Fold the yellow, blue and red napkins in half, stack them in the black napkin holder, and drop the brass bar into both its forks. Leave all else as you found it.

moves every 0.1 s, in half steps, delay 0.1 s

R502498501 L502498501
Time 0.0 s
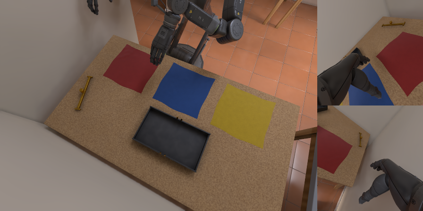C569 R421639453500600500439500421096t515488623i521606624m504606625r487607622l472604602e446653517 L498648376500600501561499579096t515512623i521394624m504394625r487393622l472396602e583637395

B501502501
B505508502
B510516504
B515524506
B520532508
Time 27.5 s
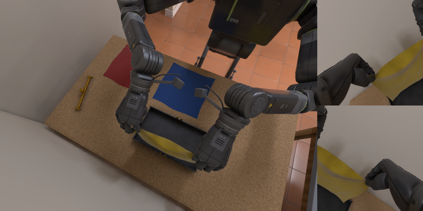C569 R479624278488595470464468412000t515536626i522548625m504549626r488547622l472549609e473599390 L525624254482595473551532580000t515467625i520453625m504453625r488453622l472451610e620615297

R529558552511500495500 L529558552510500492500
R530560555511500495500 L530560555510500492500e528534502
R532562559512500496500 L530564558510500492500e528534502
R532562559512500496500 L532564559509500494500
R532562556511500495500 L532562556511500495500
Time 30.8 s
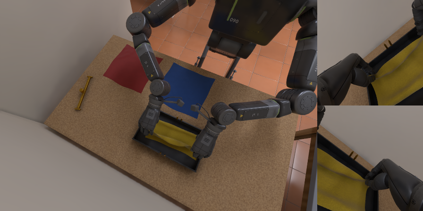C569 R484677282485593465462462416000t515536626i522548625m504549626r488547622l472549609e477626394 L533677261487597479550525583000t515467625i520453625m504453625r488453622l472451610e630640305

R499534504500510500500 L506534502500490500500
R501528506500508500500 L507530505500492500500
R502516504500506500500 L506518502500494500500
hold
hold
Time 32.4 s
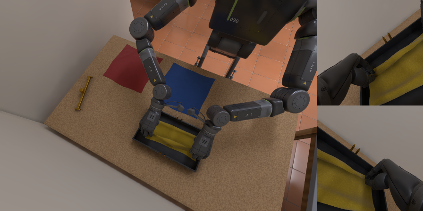C569 R483683282483593467457463418000t515539624i521553626m504554625r487554622l471556610e479630392 L533683260488597478545525586001t516464623i521448625m504448625r487446622l472444610e629643307

R499494494500500500500t500489500i500515500m500512500l501509499 L499494494t499507501i500485500m500487500l501491499
R501494496t500498500i500502499m500501500r500501500l501501499 L497494493t500501500i500495500m500496500r500497500l501498499
R501490498t500495500i500503499m500503500r500503500l500504500 L495488489t500502500i500496500m500496500r500497500l500497500
R501482498t500495500i500501500m500502500l500504500 L493482483t500503500m500497500r500497500l500496500
R500466500503500500500t500493500i500505500m500506500r500506500l500507500 L492466480503500500500t500505500i500496500m500495500r500495500l500494500
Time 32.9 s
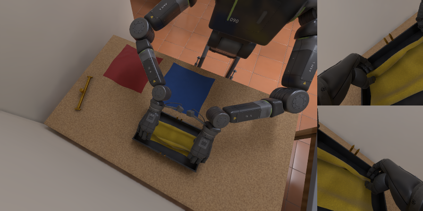C569 R483682281483593467457463418020t515529624i521564625m504564625r487564622l472566609e479629392 L532682258488597478545525586020t515470624i521435625m504435625r487435622l472433609e627641307

R502452501507500497500t500497500m500503500l500504500 L493452483504500498500l500497500e484466484
R500430500511500495500t500496500i500505500m500505500r500505500l500505500 L496430488507500497500t500505500i500495500m500495500r500495500l500495500
R502414501515500493500 L500414497508500496500m500497500r500497500l500497500
R505408518518500491500t500495500i500505500m500506500r500506500l500505500e481434496 L505408518512500494500t500506500i500495500m500495500r500495500l500495500
R509416543520500489500t500497500i500503500m500503500r500503500l500503500 L509416543513500492500t500503500m500497500l500497500
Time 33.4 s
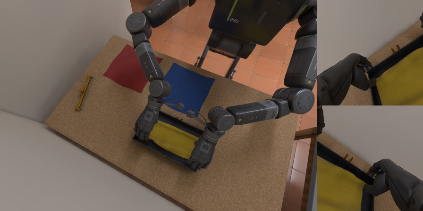C569 R483666282487596476455472415033t515523624i521571625m504571625r487571622l472573609e476619390 L531666256491598484546518587033t515477624i521429625m504429625r487429622l472427609e624632302

R513444575518502491500t500494500i500505500m500505500r500505500l500505500 L515446574512502494500t500506500i500495500m500495500r500494500l500494500
R518474600516502491500t500497500i500503500m500502500r500502500l500503500 L519476599511502495500t500503500i500497500m500497500r500497500l500497500e514504498
R520496614515502493500t500494500i500506500m500506500r500506500l500506500 L522498612511502495500t500506500i500494500m500494500r500495500l500494500
R521504617515502493500t500497500i500502500m500503500r500503500l500503500 L522504615508502496500t500503500i500497500m500497500r500498500l500498500
R522506615515502493500t500495500i500504500m500505500r500505500l500504500e476486576 L520508614508502496500t500504500i500496500m500496500r500496500l500496500
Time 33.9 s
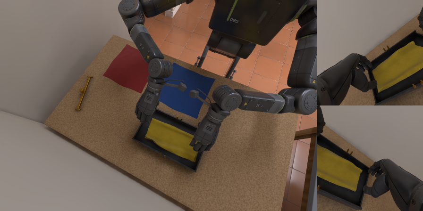C569 R487659305494599488453487413047t515516624i521578625m504578625r487578622l472581609e469613405 L535659278495600492548509587047t515484624i521422625m504422625r487422622l472419609e626633302

R522510612513502492500e481486577 L521512610508502496500
R521524607512502494500m500502500e487492571 L520524604509502494500
R519540596512502494500 L519538596508502496500
R516554582511502495500 L514554581507502497500
R513556565508502496500 L513558562507502497500
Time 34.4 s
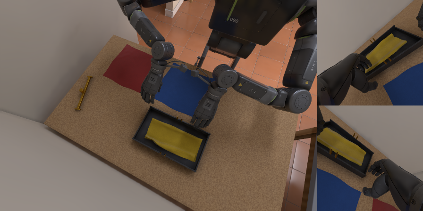C569 R491667329499600497451497413052t515513624i521580625m504581625r487581622l472583609e466612421 L539666302499600498549502587051t515486624i521420625m504420625r487420622l472417609e627641306

R511550547505500496500 L511550544
R508536530504500498500 L508536530e505516511
R504518515 L504518515
L504506505
hold
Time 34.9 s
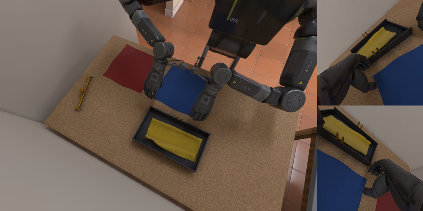C569 R493675336500600500451500413052t515513624i521580625m504581625r487581622l472583609e466613426 L541674309500600500550500587051t515486624i521420625m504420625r487420622l472417609e628645309

hold
L502498501
hold
R503498500 L502500501
R504508501 L503508502
R504518501 L505520503
R506534502500498500500 L507534505500498500500
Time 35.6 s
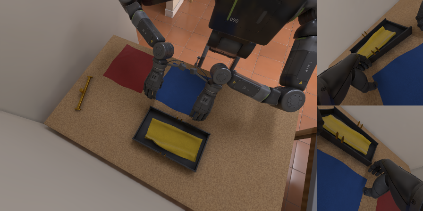C569 R493676336500600500451501413052t515513624i521580625m504581625r487581622l472583609e466614426 L541676309500600500550500587051t515486624i521420625m504420625r487420622l472417609e628646309

R506544502 L508544506
R506542502 L507542505500498500500
R505534503 L505534503
R503522502499498502500 L503524502
R502516501 L502518501
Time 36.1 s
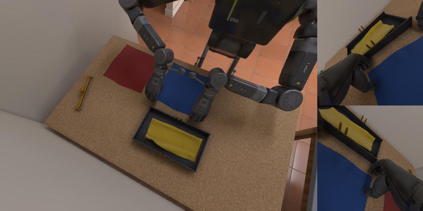C569 R494685337500600500452500412052t515513624i521580625m504581625r487581622l472583609e467618425 L542685310500600500549500587051t515486624i521420625m504420625r487420622l472417609e630650312

R503508500 L502510501
hold
hold
Rt501506500i500495500m500495500r500495500l500496500 Lt500494500i500505500m500505500r500505500l500504500
R503500500 L500500500
Rr500495500l500496500 Lr500505500l500504500
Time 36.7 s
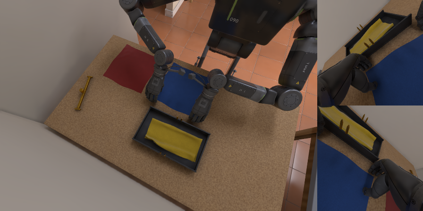C569 R494686336500600500452500412049t515514624i521578625m504578625r487579622l472580610e467619425 L542687310500600500549500587048t514485624i521422625m504422625r487422622l472419609e630650312

R503500500t500505500i500495500m500495500r500494500l500496500 Lt501495500i500504500m500505500r500506500l500504500
Ri500495500r500494500l501496500 L501500498i500504500r500506500l500504500
Rm500496500r500494500l501496500 Lt501499500m500504500r500506500l500505500
Rt501505500i500495500m500496500r500494500l500496500 Lt501500500i500504500m500504500r500506500l500505500
Ri500495500m500496500r500494500l500496500 Lm500504500r500506500l500505500
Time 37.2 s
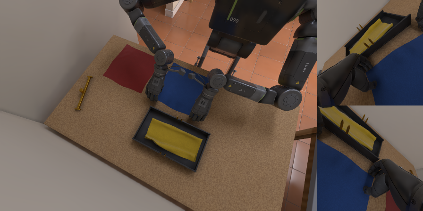C569 R494686336500600500452500412040t514517624i521573625m504571625r487570622l473574609e467619425 L541687310500600500549500587040t514484624i521428625m504429625r487431622l472426609e630650312

R503500502t501505500i500495500m500496500r500494500l500496500 L502500501i500504500m500504500r500506500l501505500
Rt500505500i500494500m500496500r500494500l500495500 L503500502i500503500m500504500r500506500l501505500
R504502505t500505500i500494500m500496500r500494500l500495500 L505500503i500503500m500504500r500506500l500505500
R504502505t500506500i500493499m500495500r500494500l500495500 L505500503i500503500m500505500r500506500l500505500
R505502506t500506500i500492499m500495500r500494499l500494500 L504500505i500503500m500505500r500506500l500505500
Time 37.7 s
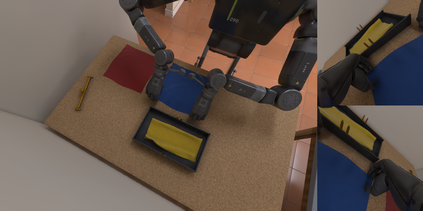C569 R494686336500600499452499412030t515523625i521570626m504565625r487560622l472567610e467619425 L542687311500600500549500587034t514483624i521434625m504435625r487441622l472434609e630650313

R504502508t500506500i500492499m500495500r500494499l500494500 L504500505i500503500m500505500r500506499l500506500
R504502505t501506500i500495500m500495500r500494500l500494500 L504500505i500504500m500505500r500506499l500506500
R504502505t501506500i500496500m500495500r500495500l500494500 L504500505m500505500r500506500l500506500
R504502505t500507500i500496500m500495500r500495500l500494500 Li500504500m500505500r500505500l500506500
R504502505t500507499i500495500m500495500r500495500l500494500 L505500503i500504500m500505500r500504500l500506500
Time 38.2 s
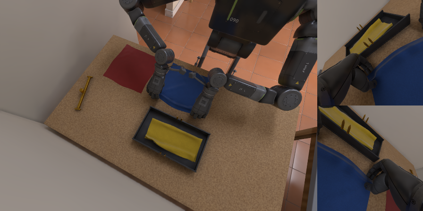C569 R495686338500600500452500412014t515529625i521559625m504557625r487551622l472557610e467619426 L542687312500600500549500587026t514482624i521439625m504442625r487450622l472443610e630651313

Rt500508499i500495500m500495500l500494500 Li500504500m500505500l500506500
R502500501t501508499i500495500m500495500l501494499 L503500502i500504500m500506500l500505500
R500500500t501503500i500495500m500495500 Li500504500m500506499
Ri500495500m500494500 Li500504500m500506499
Ri500494499 Li500504500m500505499
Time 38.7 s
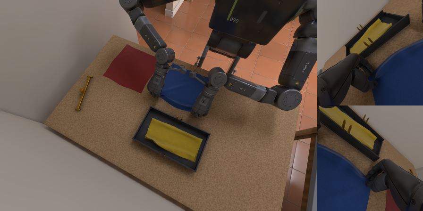C569 R495686338500600500452500412002t515534625i521552626m504551626r487547622l473549609e467619426 L542687312500600500549500587021t515484624i521445625m504450625r487453622l472451610e631651313

Rt500507499i500497499m500498499 Li500504500
Rt500514496i499495498m501497497 Li500505499
Rt501519494i499494497m501495497 Li500506499
Rt501520493i499493497
Rt501519494m500495498 Lt501489500i499500500
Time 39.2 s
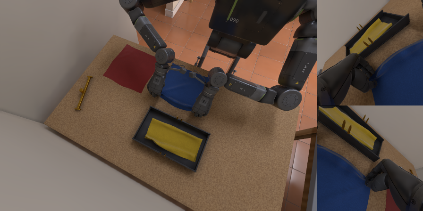C569 R495686338500600500452500412000t515535625i521548625m504548625r487547622l473549609e467619426 L543687312500600500549500587016t515483624i521451625m504453625r487453622l472451610e631651313

Lt501483499i499502499m501502500
Lt501478497i499505498m501504499
Lt501479496i500506498
Lm500503498
Lt501484496i499505498
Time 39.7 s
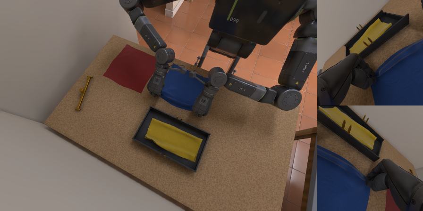C569 R495686338500600500452500412000t515535625i521548625m504548625r487547622l473549609e467619426 L542687312500600500549500587001t515471624i521455624m504455625r487453622l472451610e630651313

hold
R500500500 L501498498
R500488500 L502488497e497490493
R500472500 L502472497e494484488
R502446501500498500500 L501448498500502500500
R504428501503496500500e492464504 L502426501503504500500
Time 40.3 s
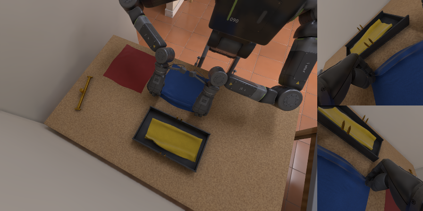C569 R495683338500600500452500412000t515535625i521548625m504547625r487547622l473549609e467617427 L542684312500600500549500587000t515469624i520455624m504455624r487453622l472451610e630649311

R506412502503494500500 L500410503503506500500
R506406502504492498500 L502404504503508500500
R506406502504492498500 L502404504501508498500
R504410501503492500500 L500410503502508497500e476448471
R504430501503494500500 L500432503502506497500e483442469
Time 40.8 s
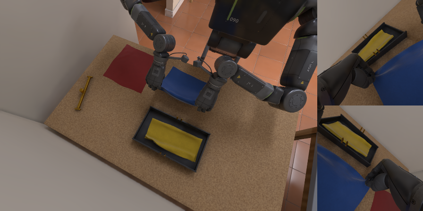C569 R496663339501600502457503410000t515535625i521548625m504547625r487547622l473549609e465608428 L542663313501600502553498585000t515468624i520455624m504456624r487453622l472451610e625640306

R504450501501494498500 L502450501503504500500e490452476
R503474500 L503474502
hold
R503496500
hold
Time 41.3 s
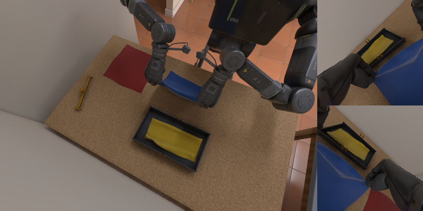C569 R496654338502600503460504408000t515535625i521548625m504547625r487547622l473549609e465606428 L542654313502600503555496583000t515468624i520455624m504456624r487453622l472451610e623634303

hold
L503498500
hold
hold
L503498500
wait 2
R502486501 L503486500e496486495
R502468501 L503470500e495470487
R502438501 L503442500e492440477
R503414502 L503422502e489414470
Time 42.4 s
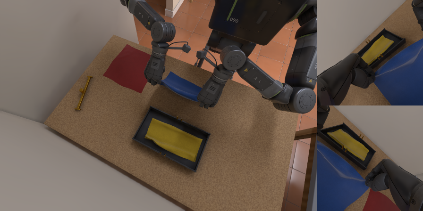C569 R496651339502600503460504408000t515535625i521548625m504547625r487547622l473549609e465604428 L542651313502600503555496583000t515468624i520455624m504456624r487453622l472451610e623628301

R503392500 L502400501e490386469
R504382498 L503390500e492370473
R501376491499500502500 L500384493499500502500e503358478
R499378484498500503500 L499386484497500500500e512358486
R495382469495500504500 L496390471496500502500e519366497
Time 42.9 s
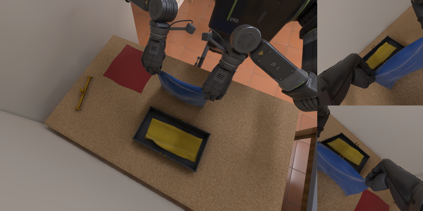C569 R495625338501600502460503408000t515535625i521548625m504547625r487547622l473549609e465595423 L542628312501600503555497583000t515468624i520455624m504456624r487453622l472451610e622598295

R491390457493500503500 L491398457492500504500
R487416442491500503500 L487422442491500506500
R482446431488500506500e508478457 L482450431490500508500e507476500
R476472415485500507500 L478472416486500510500e511488498
R474488404483500507500 L475488407483500510500
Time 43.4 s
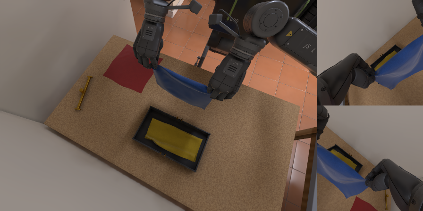C569 R492605325498600495460495408000t515535625i521548625m504547625r487547622l473549609e466588411 L538609299497600496555505583000t515468624i520455624m504456624r487453622l472451610e625584296

R474498394480498508500 L473496398482500512500
R472500390479498510500 L472500393481498513500e501528496
R470500389479500510500 L472500390481498513500
R471500392479500510500 L472500390481498513500
R472502400482500509500 L475500400482500512500
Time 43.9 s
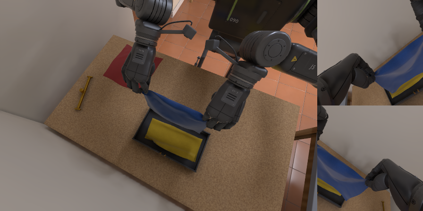C569 R484604298492598481462479410000t515535625i521548625m504547625r487547622l473549609e470591397 L530608274488598482554521582000t515468624i520455624m504456624r487453622l472451610e625588295

R475506410482500509500e521508449 L477506411483500510500
R480516423484500506500 L481518426487500508500
R484528435487500505500 L482528439490500508500
R488542450492500504500 L486542454491500506500
R492550465495500504500 L491548467
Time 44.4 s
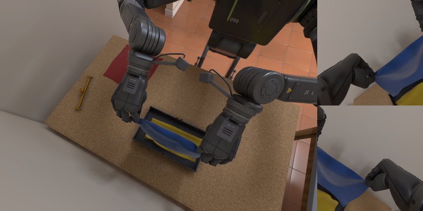C569 R478608278487594469463467413000t515535625i521548625m504547625r487547622l473549609e474594388 L524612254482594472552533579000t515468624i520455624m504456624r487453622l472451610e623594295

R501552488 L502554490499498502500e504526498
R509552511501500498500 L512554511503498500500
R520554534507500497500 L522554535507500497500
R528554551509500497500 L526554550509500494500
R532558559511500495500e484516533 L530558558510500492500
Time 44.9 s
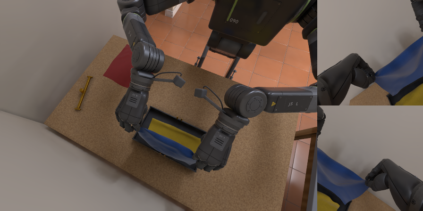C569 R479622279487595471463468413000t515535625i521548625m504547625r487547622l473549609e473601390 L525625254482595473551532579000t515468624i520455624m504456624r487453622l472451610e626600294

R533562562512500494500 L533564562510500492500
R533568562513500495500 L534568563512500494500
R534570563512500496500 L534570563512500494500e526530498
R535570561512500496500 L534568560512500494500e520526499
R534568563512500494500 L535568561512500494500
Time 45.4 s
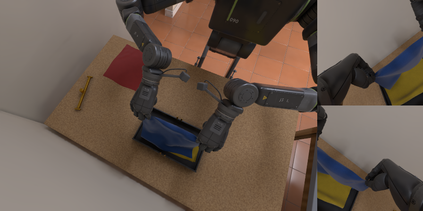C569 R486638294491597479462477410000t515535625i521548625m504547625r487547622l473549609e469606399 L533641269488597481553523582000t515468624i520455624m504456624r487453622l472451610e632607293

R533566562512500494500 L533568562512500494500
R530562558511500495500 L530564558510500492500
R525550544509500497500 L525548544507500493500
R517532529 L518532530505500496500
R510514514504500498500 L510516514
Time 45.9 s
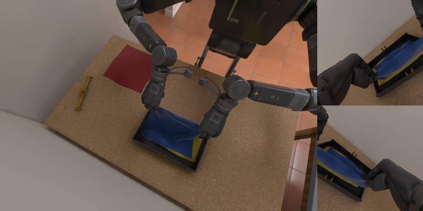C569 R493653307495599488461486409000t515535625i521548625m504547625r487547622l473549609e468611406 L540656282493599488554513583000t515468624i520455624m504456624r487453622l472451610e636614294

hold
R503498502 L502498501
hold
hold
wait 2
L500496503
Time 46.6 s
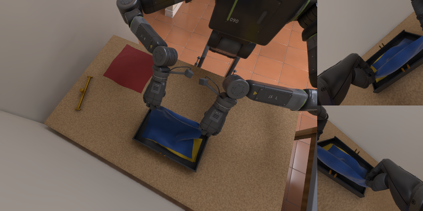C569 R494654308495599489461488409000t515535625i521548625m504547625r487547622l473549609e468611406 L540658283493599489554513583000t515468624i520455624m504456624r487453622l472451610e636615294

hold
hold
hold
R501490496499500502500 L501490496
R499482492 L499482492
R494470484496500502500e501482488 L494468484496500502500
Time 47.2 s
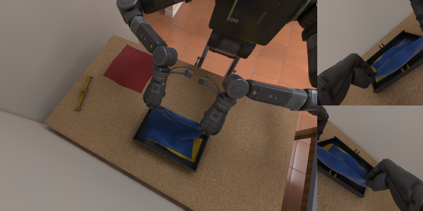C569 R494653307495599488461487409000t515536625i521548625m504547625r487547622l473549609e468611405 L540657283493599489554513583000t515468624i520455624m504456624r487453622l472451610e635614294

R490462476495498504500 L492458477495500504500
R487450469493498503500 L487446469494500505500e493468495
R485446465493500503500 L485440465495500504500
R486446468493500503500 L484442467493500503500
R486454471493500503500 L487448469495500504500
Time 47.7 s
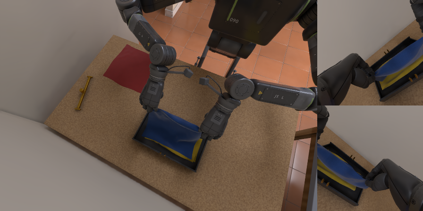C569 R490643300493599484462483409000t515536625i521548625m504547625r487547622l473549609e469606401 L537646276491599486553517583000t515468624i520455624m504456624r487453622l472451610e633608293

R490464479493500503500 L492460477495500504500
R496474485 L496472485
R500484493 L499484494
hold
hold
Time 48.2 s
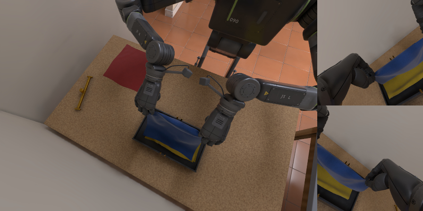C569 R488637296492598481462479410000t515536625i521548625m504547625r487547622l473549609e469605400 L534639272489598483553520582000t515468624i520455624m504456624r487453622l472451610e632605293

R502498501
hold
R502502504 L505502503
R506506509 L507508507
R510516514503500500500 L510518514501500498500
R514524522504500498500 L514526522504500498500
R517534529507500497500 L517536529505500496500
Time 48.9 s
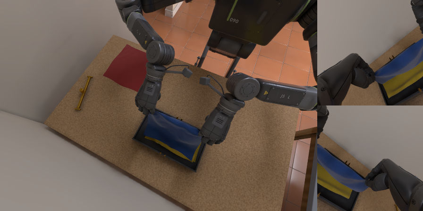C569 R489639298492598482462480409000t515536625i521549625m504547625r487547622l473549609e469606401 L535641273489598483553520582000t515468624i520455624m504456624r487453622l472451610e633607293

R519542535507500497500 L520544534505500496500
R520546538507500497500 L521546536505500496500e509518501
R518542534507500497500 L519542535507500497500
R515532527507500497500 L515532527507500497500
R511522520 L511524520
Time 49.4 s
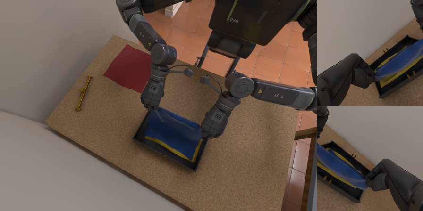C569 R493649306494599487462486409000t515536625i521549625m504547625r487547622l473549609e468609405 L539651281492599488554514583000t515468624i520455624m504456624r487453622l472451610e635612293

R509512511503500500500 L508514513
R505504506
hold
hold
hold
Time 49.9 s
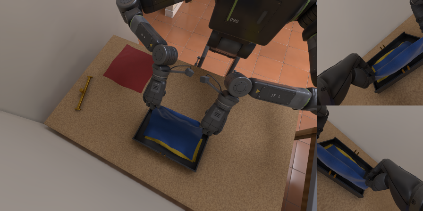C569 R494652308495599489462488408000t515536625i521549625m504547625r487547622l473549609e468610406 L541654283493599489554513583000t515468624i520455624m504456624r487453622l472451610e636613294

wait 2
R499506492496500502500 L499504492497500500500
R494516484493500503500 L494512484493500503500
R487532469487500505500e505518493 L487528469488500506500
R481544457483500507500e507524490 L481538457485500511500
R477552450479500510500 L476546447481500513500
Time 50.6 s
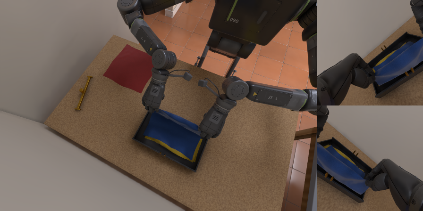C569 R491658302492598482462480410000t515536625i521549625m504547625r487547622l473549609e469613404 L538659278490598483553520582000t515468624i520455624m504456624r487453622l472451610e635616294

R474556446477500508500 L474546443480500515500
R474556443477500508500 L472552442479500512500
R473554445480500508500 L474554443482500512500e481532513
R479550456485502507500 L479550456487498508500
R483546471489506505500 L489544470491496506500
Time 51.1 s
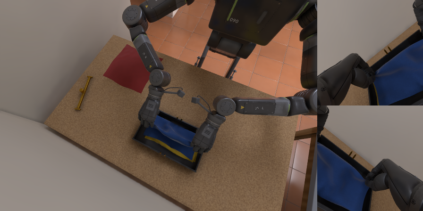C569 R484671289486593467464464414000t515536625i521549625m504547625r487547622l473549609e473623400 L531671264481593469550536578000t515468624i520455624m504456624r487453622l472451610e632624297

R492542487494510501500 L498542486496492502500
R497536498497510500500 L503538495499490502500
R499532504500510500500 L506534502502490501500
R501528506502508501500 L506526502500492500500
R502516504 L504516501500494500500
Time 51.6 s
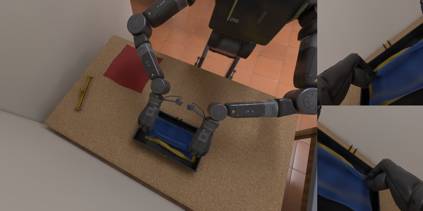C569 R483681287483593466458462418000t515536625i521549625m504547625r487547622l473549609e477630398 L531680262482593467544538581000t515468624i520455624m504456624r487453622l472451610e629630300

R502506501500504500500
R502498501500502500500
L503498502
hold
R502498501
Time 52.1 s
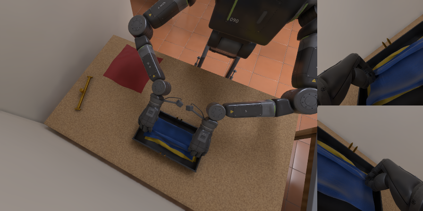C569 R483681287482593467457462418000t515536625i521549625m504547625r487547622l473549609e477631398 L531681262483593467543538582000t515468624i520455624m504456624r487453622l472451610e628630300

Rl500501501
R501496498t501512496i500499499m500502499r500505500l499505501 L501498498t501492498i501499500m500496501r500495501l499495500
R501496496t500501498i501511501m500512500r499514501l499510501 L499496494t501498499i502488502m500487501r500488501l499489500
R499494494t500494499i500515500m500513500r500515500l499517501 L497494493t500503500i501486501m500486500r500486501l500486500
R499494494t500491500i500514499m500515501r501509499l500512500 L499494494t500505501i500482501m500487500r501491499l501488500
R499494494m500508501r501506499l501507499 L498494496i500488500m500490501r500493499
R499492494t500498500i500502500m500503500r500503500l501501499 L500492497t500501500i500495500m500495501
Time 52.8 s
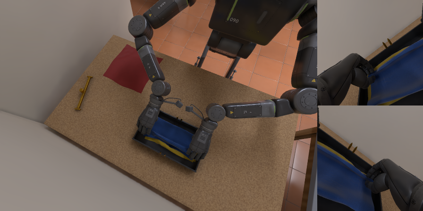C569 R482681286482593467457462418017t515531624i521563625m504563625r487561621l472565610e477630397 L530681261483593467543538582016t515470624i521438625m504440624r488439622l472436610e628630300

R500480497503500500500t500499500i500501500m500501500r500504500l500502499e493480493 L500478497503500500500t500501500i500498500m500496500r500496500l500497500e496482492
R500460500507500497500t500497500i500502500m500503500r500504500l500504500 L501462498507500497500t500502500i500498500m500497500r500496500l500496500
R500434500511500495500t500496500i500504500m500504500r500504500l500505500 L501434498512500494500t500504500i500496500m500496500r500496500l500496500
R500416503515500493500 L500416503516500491500l500497500
R496404517517500490500t500496500i500504500m500504500r500504500l500504500 L496404517518500491500t500505500i500496500m500496500r500496500l500496500
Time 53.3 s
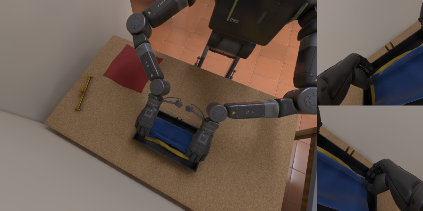C569 R481673286484594471456467416026t515526624i521567625m504567625r487568621l472570609e475623395 L530673260485595471544532584025t515473624i521433625m504433625r487432621l472431610e627623298

R487412540520500489500 L487414540518500491500t500503500e477446491
R476440573517500490500t500495500i500505500m500505500r500505500l500505500 L475442571516502491500t500505500i500495500m500495500r500495500l500495500e464462499
R468472599515502493500t500497500i500503500m500503500r500503500l500503500 L466472598513502492500t500503500i500497500m500497500r500497500e453482508
R461496616512502494500t500494500i500505500m500505500r500505500l500505500 L461496612512502494500t500506500i500495500m500494500r500495500l500494500e447500517
R461500619512502494500t500497500i500502500m500503500r500503500l500503500 L459500615511502495500t500503500i500497500m500497500r500497500l500497500e442504520
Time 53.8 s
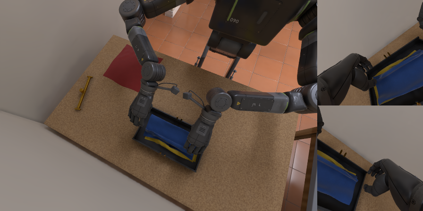C569 R477659301491598484453482413037t515521624i521573625m504573625r487573621l472575609e468613409 L525659275492598484547518587036t515479624i521427625m504427625r487427622l472425610e619616298

R462502617512502494500t500494500i500505500m500506500r500506500l500506500 L461502612511502495500t500506500i500494500m500494500r500494500l500495500e441506525
R464504614511502495500t500497500i500503500m500503500r500503500l500502500 L463504613511502495500t500503500i500497500m500498500r500497500l501498500e438508530
R463504616511502495500t500495500i500505500m500504500r500504500l500504500 L463504613511502495500t500505500i500496500m500496500r500496500l501496500e436506533
R464512614511502495500 L464512611509502494500
R466524605511502495500 L465526603509502494500
